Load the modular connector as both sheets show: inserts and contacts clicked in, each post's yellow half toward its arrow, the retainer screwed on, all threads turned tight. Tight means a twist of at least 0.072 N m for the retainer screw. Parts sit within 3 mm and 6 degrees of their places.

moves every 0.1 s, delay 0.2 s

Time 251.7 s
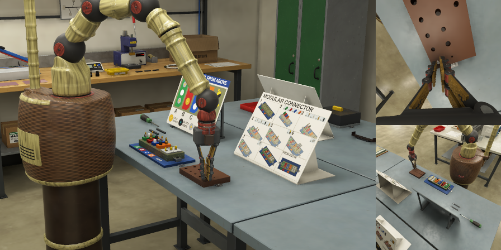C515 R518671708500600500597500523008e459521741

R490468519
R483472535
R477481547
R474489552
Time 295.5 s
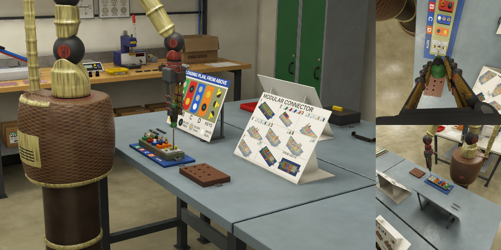C515 R486627777499600500579501561031e422476783

R498503500500561499500
R498503500500561499500
R498503500499559499500
R498503501499549499500
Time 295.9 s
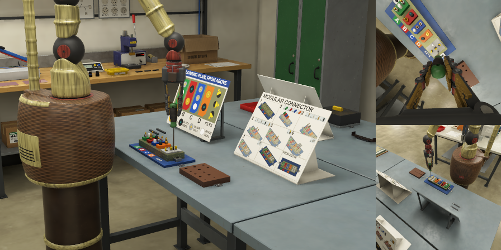C515 R486627777499600500598501480031e422476783

R497502500500536499500
R497500500500520499500
R498498500
R498496500
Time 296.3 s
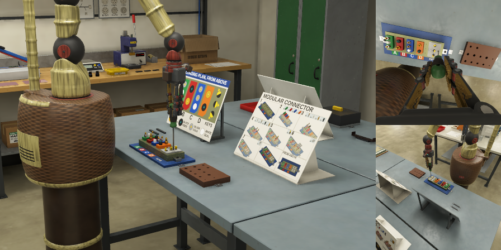C515 R486628777499600500568500427031e422476783

R498494500500499499500
R498495500500489499500
R498497500500475500500
R498498500500459500500
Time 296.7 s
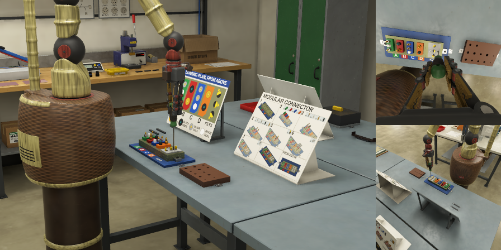C515 R486627777500600500568500426031e421475784

R499498500500448500500
R499498500501442500500
R498499500501440501500
R498498499500440500500
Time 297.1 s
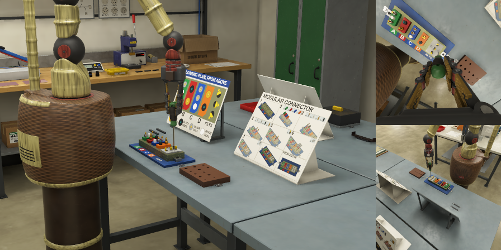C515 R486626777500600500598500479031e420475784

R499498499500441500500
R499498500500441500500
R498499500500440500500
R499498500501440500500
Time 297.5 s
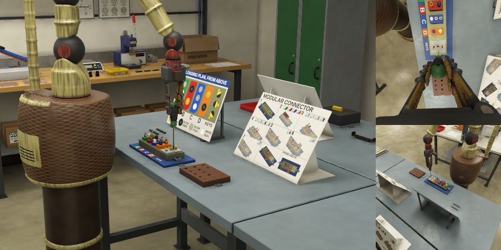C515 R486626777500600500580500560031e421475783

R499498500501440500500
R499498500500440500500
R498499500500440500500
R498498500500440500500
